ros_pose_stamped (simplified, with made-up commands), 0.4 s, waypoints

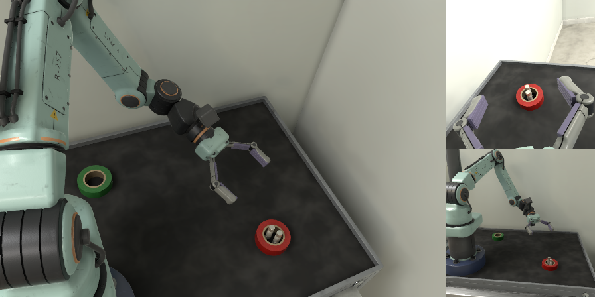R 310 83 122, 46 -83 -31, -88 -48 -1, 87. Camera 56 -210 660, 34 53 -77, 90 -41 12
pose: {position: {x: 0.3096, y: 0.0828, z: 0.1221}, orientation: {x: 0.696, y: -0.415, z: 0.505, w: 0.297}}
gripper: {position: 0.0868}

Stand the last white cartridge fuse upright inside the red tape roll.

pose: {position: {x: 0.3096, y: 0.0837, z: 0.1239}, orientation: {x: 0.696, y: -0.413, z: 0.507, w: 0.296}}
gripper: {position: 0.0920}
